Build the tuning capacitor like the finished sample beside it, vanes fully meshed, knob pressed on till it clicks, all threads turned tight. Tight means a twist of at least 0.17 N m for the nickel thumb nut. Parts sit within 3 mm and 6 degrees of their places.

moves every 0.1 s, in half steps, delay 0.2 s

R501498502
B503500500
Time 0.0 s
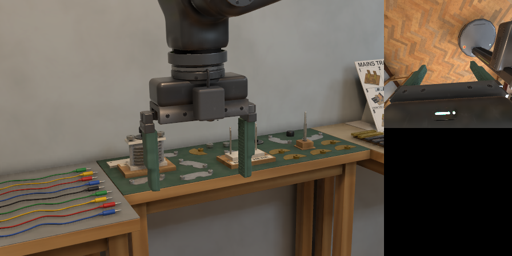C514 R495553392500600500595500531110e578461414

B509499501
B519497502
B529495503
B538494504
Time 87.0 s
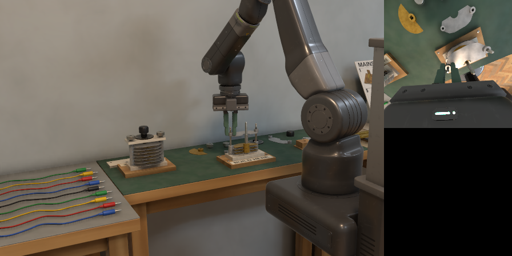C514 R523604621500600500600500501013e544472570

R503512499
hold
hold
hold
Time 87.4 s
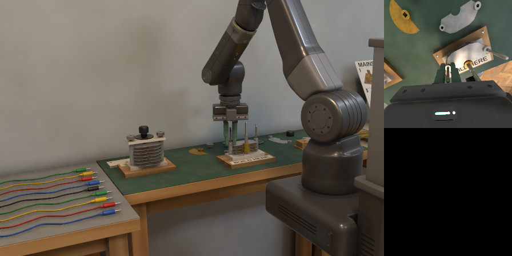C514 R523609621500600500600500501013e542474573

R501498498500500500513
hold
hold
hold
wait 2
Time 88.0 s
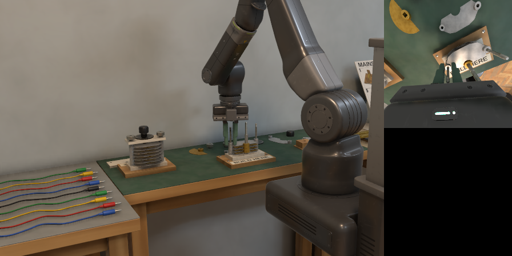C514 R523609621500600500600500501026e542474573

R503486499
R503460499
R501432498
R501412498
R514410503500498500508
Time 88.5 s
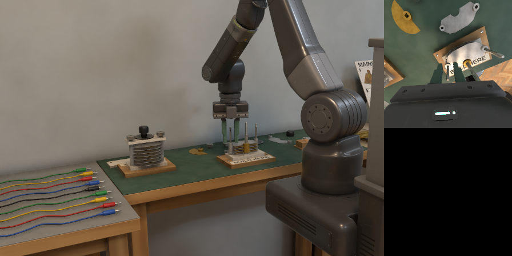C514 R523604621500600500600500501026e546470568

R539422509500494500500
R567448514500492500500
R588476521500488500500
R597494524500486500500
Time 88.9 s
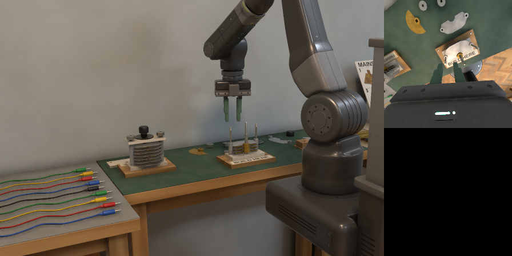C514 R528586622500600500600500504034e556464559

R599500525501486498500
R602500523501486498500
R602500523501486498500
R602500523500486500500
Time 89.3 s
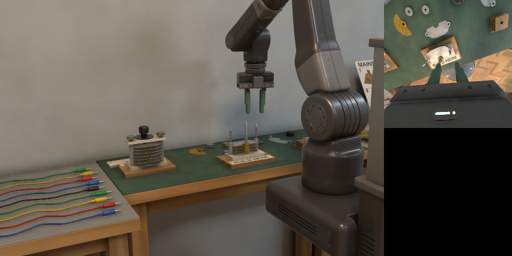C514 R552585628500600500599500515034e564464561

R600500523500486500500
R600500523501486498500
R599500525501486498500
R601498525501486498500
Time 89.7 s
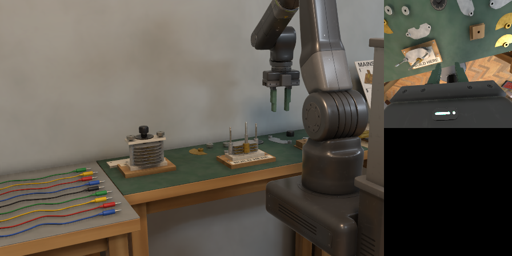C514 R571585633499600500597501524034e571464565

R602498523501486498500
R600500523501486498500
R599502525501486498500
R597506524501486498500
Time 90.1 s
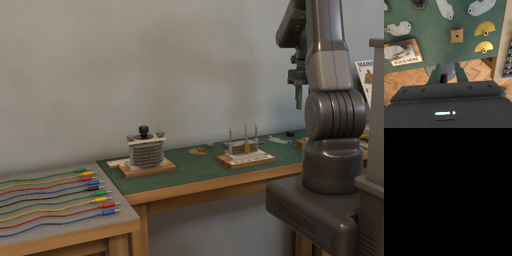C514 R592585638499600500594501534034e578466570

R596516521501488498500
R590534520500488500500
R580552518500488500500
R565570515501490498500
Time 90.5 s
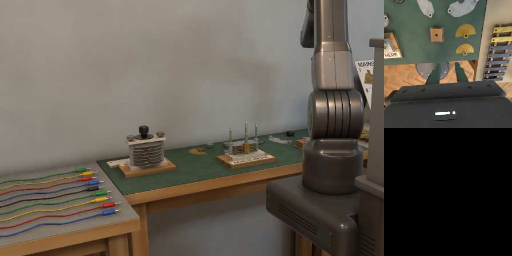C514 R616589644499600500590501544034e587470579

R545584511501494498500
R526584504
R512570502
R503544499
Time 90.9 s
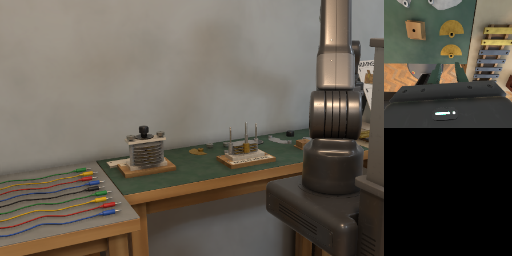C514 R626606647499600499588501548034e595480592

R499518497
hold
hold
hold
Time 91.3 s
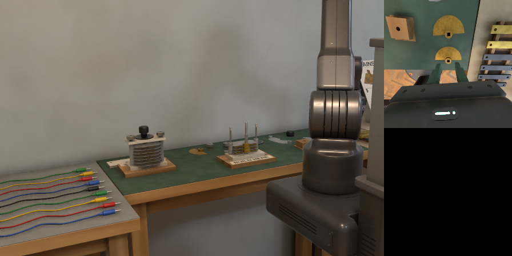C514 R627612647500600500588500548034e596483595

hold
R497498497
hold
R497498497500498500500
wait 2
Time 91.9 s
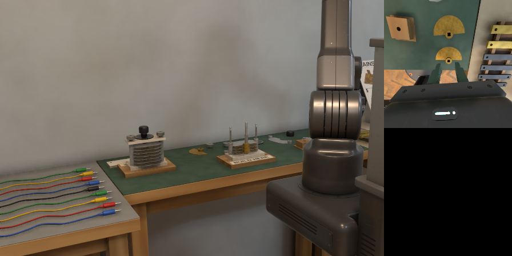C514 R626612647500600500587500549034e596482595

hold
R501514498500508500500
R501530496500514500500
R503538497500514500500
R501538496501512498500
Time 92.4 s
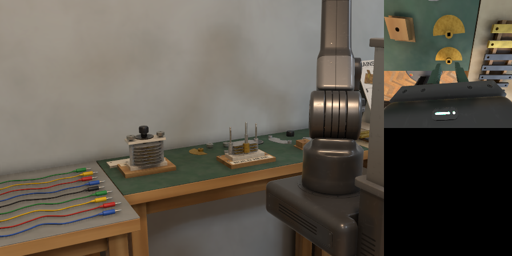C514 R627615647500600500590500545034e597484597

R501534498501508498500
R499524497
R499512497
R499502497
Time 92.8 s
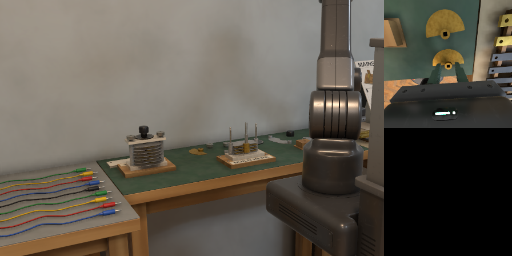C514 R627622647500600499592500539034e598488601

hold
R501498498502500501466
hold
R499498497500500500500
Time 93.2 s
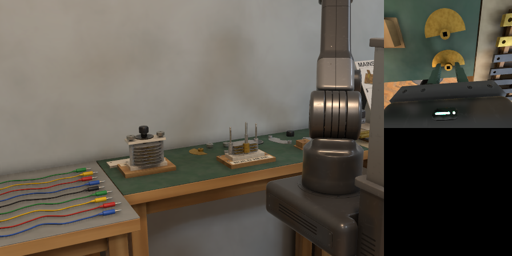C514 R627623647500600500592500539034e598488602

hold
hold
hold
hold
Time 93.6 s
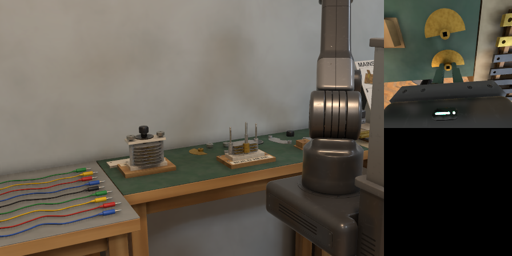C514 R627623647500600500592500539018e598488602

hold
R499472497
R499442497
R497414497
R493400496
R479396493
R464402488
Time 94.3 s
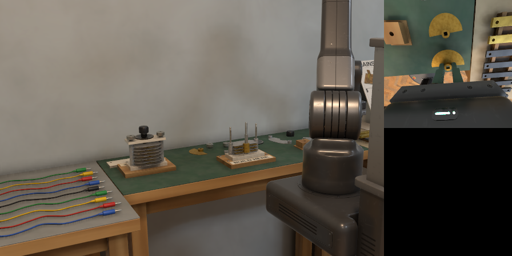C514 R627610646500600500592500539018e595480592

R444416484
R427430478
R412452473
R404470470
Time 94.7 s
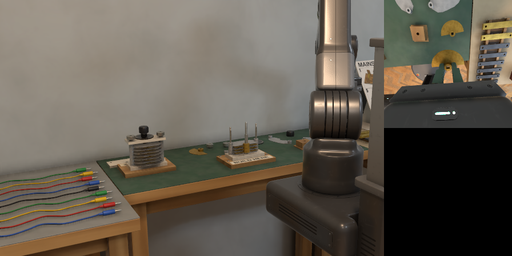C514 R618590644501600500592499539018e587470578

R400486471499498502500
R396494470
R396500470
R396500470
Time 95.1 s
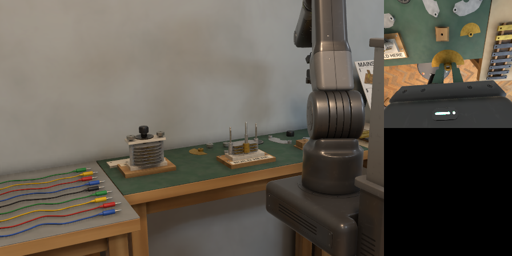C514 R594585637500600500592500540018e578466569

R398500470
R398498470
R398498470500498500500
R398500470
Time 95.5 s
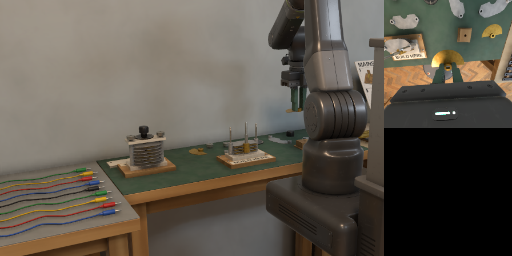C514 R573585631500600500592500540018e571464563

R398500470
R400498471
R404498472
R411500475
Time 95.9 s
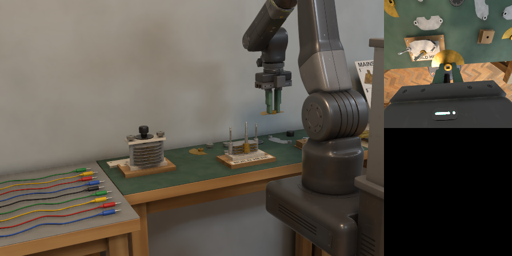C514 R553585626501600500591499541018e564463559

R434512482
R461520489
R485516495
hold
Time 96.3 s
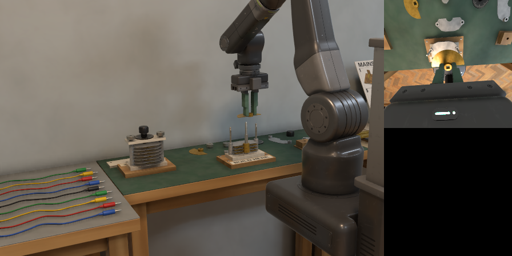C514 R537587621501600500591499541018e558464559

hold
hold
hold
hold
R502498501
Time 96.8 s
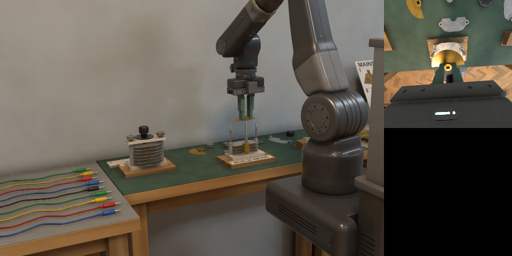C514 R536588621500600500591500541018e557464559

hold
R503500499
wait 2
R501504498
R501510498500502500500
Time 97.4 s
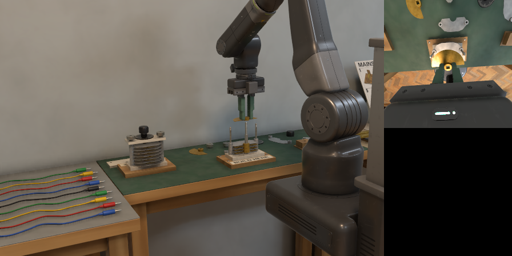C514 R536588621500600500591500541018e558464560

R501514498
R502516501
hold
R501502498
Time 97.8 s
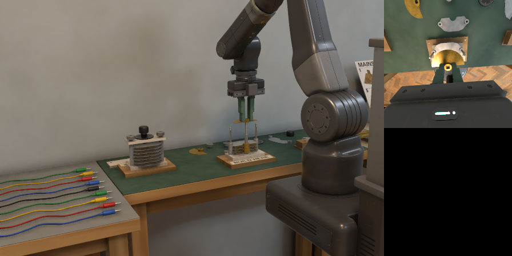C514 R536591621500600500592500540018e556465561

hold
hold
R503522499
R503542499
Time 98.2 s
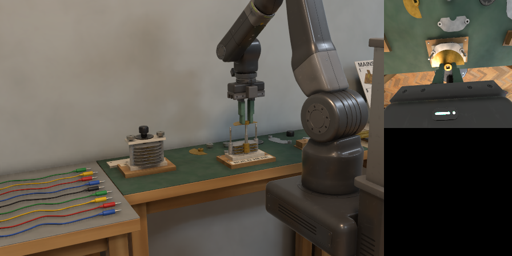C514 R536592621500600500592500540018e556465562

R501544498
R501536498
R501532498
R501534498
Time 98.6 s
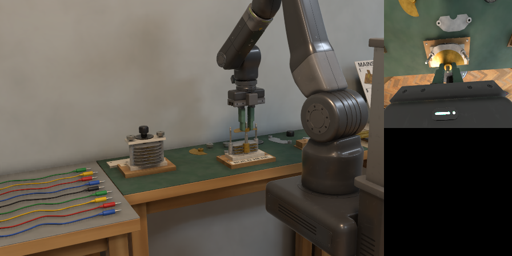C514 R536600621501600500592500540018e552468567

R501532498
R503526497
R503514497
hold
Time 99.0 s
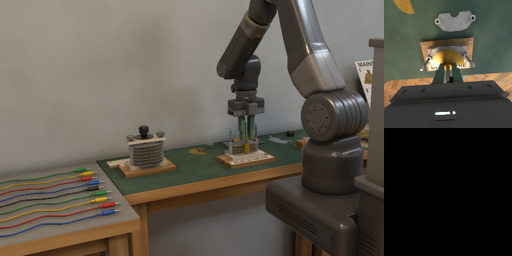C514 R536607621500600500592500540018e549471572

hold
R501500498500500500513
hold
hold
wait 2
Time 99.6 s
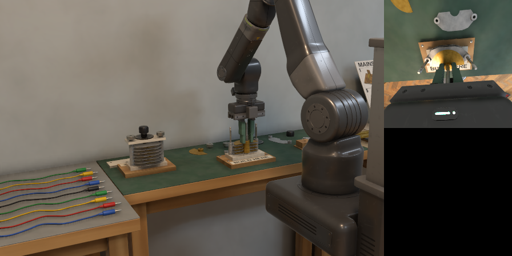C514 R536608621500600500592500540018e549471573

hold
R501494498
R501472498
R501446498
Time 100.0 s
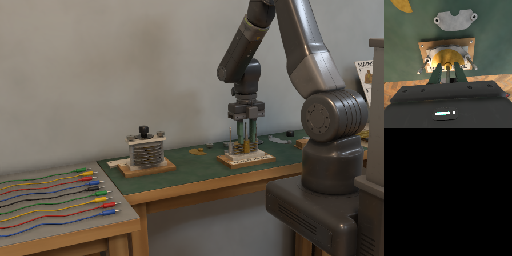C514 R536608621500600500592500540031e549471572

R503422499
R504410501500496500497
R517420518500476500500
R535442535500454500500
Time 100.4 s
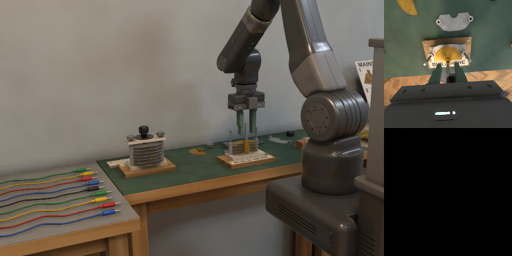C514 R536595621500600500592500540031e556465562

R547470549500438500500
R554490554500430500500
R555500556500426500500
R555500556500424500500
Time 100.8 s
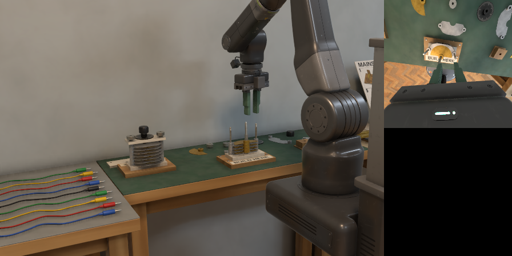C514 R545585631500600500567500574028e561465563

R553500556501424498500
R554500554503426499500
R554500554502426501500
R554498554500424500500
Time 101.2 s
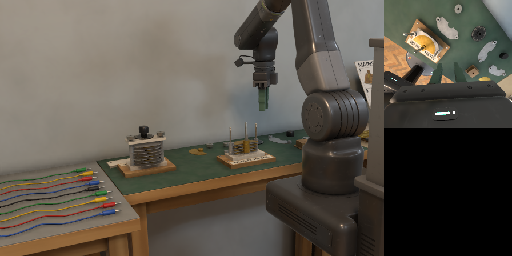C514 R555585641500600500524500597028e564468572

R553498556500424500500
R554502554500426500500
R554512554502426501500
R552526553503426499500
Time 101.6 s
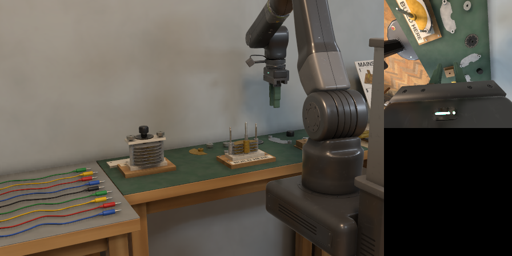C514 R567585653500600499470500595028e567472581

R549548550503432499500
R542570544500440500500
R530586529500456500500
R518590516502472501500
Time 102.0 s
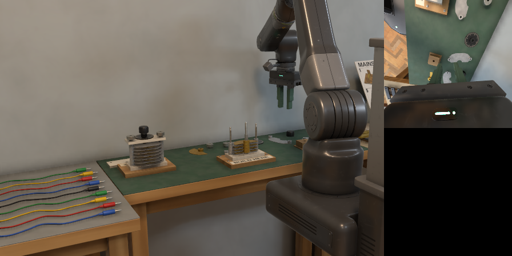C514 R579595666500600499423500564028e571480594

R508578507503486499500
R504560501
R501532498
hold
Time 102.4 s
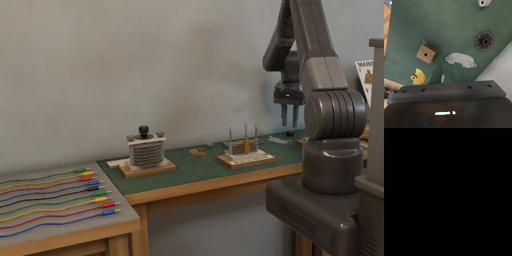C514 R581612669500600500415500553028e571488604

hold
hold
hold
hold
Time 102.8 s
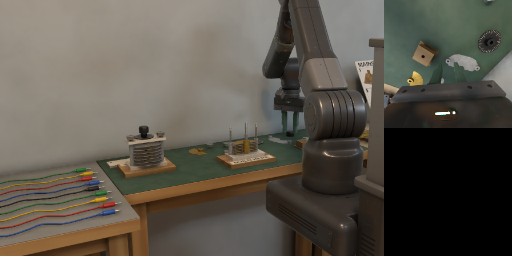C514 R582614669500600500416500554028e571489604

R499498497
R497498497
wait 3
R501522498500496500500
R501544498500492500500
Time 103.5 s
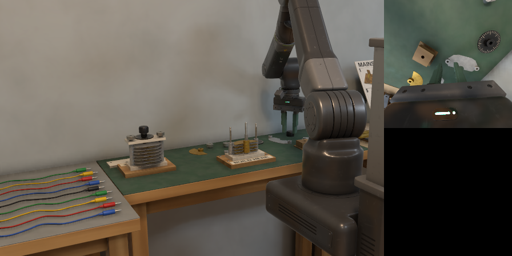C514 R581614669500600500416500554028e571489604

R501546498500494500500
R499532497500496500500
R499516497
hold
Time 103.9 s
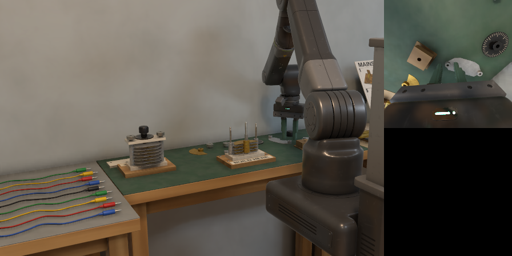C514 R581622669500600500413500550028e570493609

hold
R501498498502500501472
hold
hold
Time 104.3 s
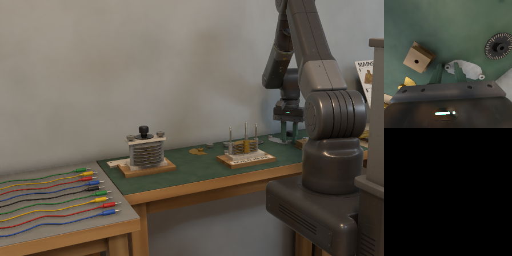C514 R581623669500600500413500549028e570494609

R499498497
hold
hold
hold
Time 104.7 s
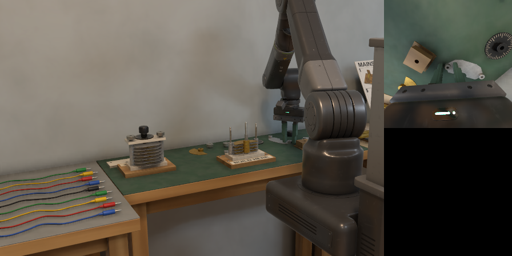C514 R581623669500600500413500549013e570494609

hold
R499470497
R499440497
R497412495500502500500
R494400492500506500500
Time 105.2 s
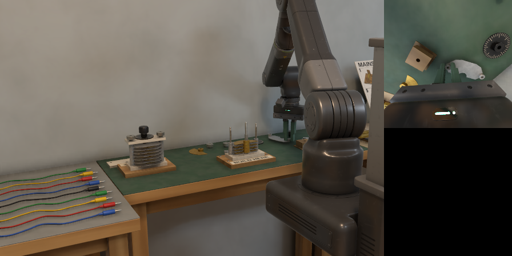C514 R581617669500600500413500549013e571490606

R482396485500516500500
R468400475498526499500
R453414459498542499500
R437432448500554500500
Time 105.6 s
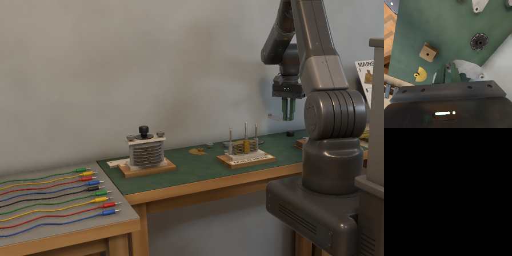C514 R578596666500600500419500559013e570479593

R426456437500564500500
R421474434500572500500
R418488430499576502500
R416494430499576502500
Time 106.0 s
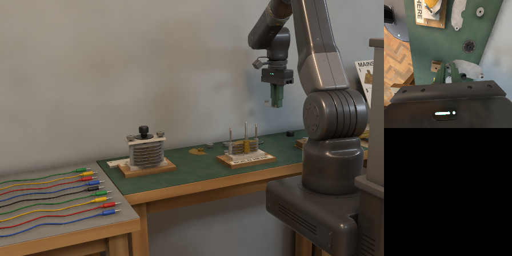C514 R563586653501600500454500589013e565471579

R416498430500576500500
R416500430500576500500
R418500430499576502500
R418498429499576502500
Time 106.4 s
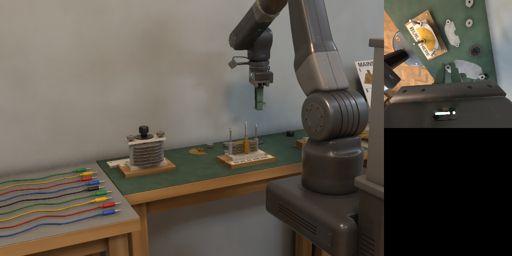C514 R545585639501600500508499600013e559467569

R422498432500574500500
R426500437500568500500
R446510454499552502500
R466520470499534502500
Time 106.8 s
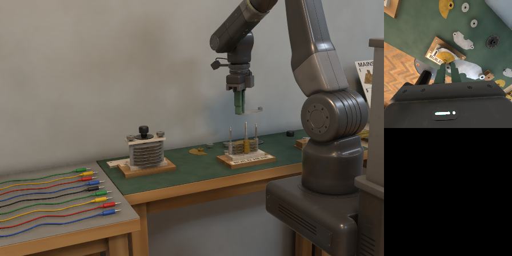C514 R528585625501600500557499582013e554465561

R485530487499516502500
R496532494
R503520499
R502506501
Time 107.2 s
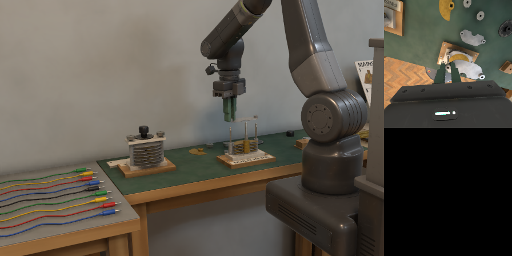C514 R523592621500600500569500572013e551467562

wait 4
R503498499
hold
hold
hold
